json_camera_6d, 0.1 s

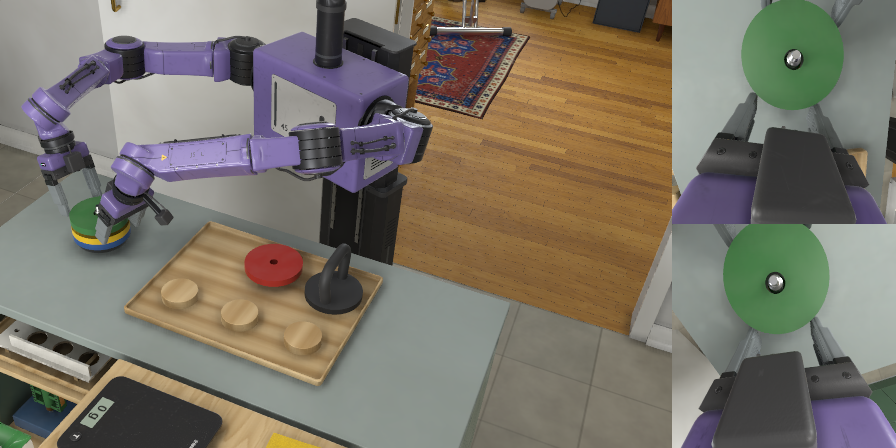R -548 -47 1629, 20 89 41, -62 44 -65, 72. L -451 7 1569, -38 56 74, 62 -44 65, 72. Base. Camera 1040, 6 -80 -60
{"right": {"position": [-0.548, -0.047, 1.629], "rotation": [0.755, 0.120, -0.644, -0.623, 0.438, -0.648], "gripper": 0.072}, "left": {"position": [-0.451, 0.007, 1.569], "rotation": [-0.685, -0.706, 0.179, 0.621, -0.438, 0.650], "gripper": 0.072}, "base": [0.000, 0.000, 0.000]}

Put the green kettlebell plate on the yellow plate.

{"right": {"position": [-0.542, -0.037, 1.631], "rotation": [0.753, 0.096, -0.652, -0.620, 0.437, -0.652], "gripper": 0.069}, "left": {"position": [-0.455, 0.010, 1.580], "rotation": [-0.674, -0.721, 0.162, 0.622, -0.436, 0.650], "gripper": 0.070}, "base": [0.000, 0.000, 0.000]}
